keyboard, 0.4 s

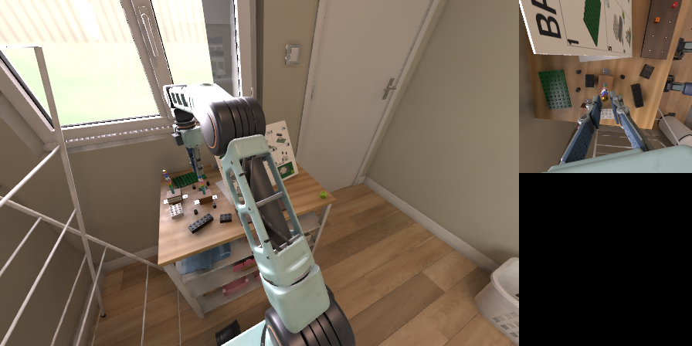R -253 414 574, 0 100 0, 71 0 -71, 21. Base. Camera 596, 0 60 80, 100 0 0

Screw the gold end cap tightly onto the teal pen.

> r2 q48
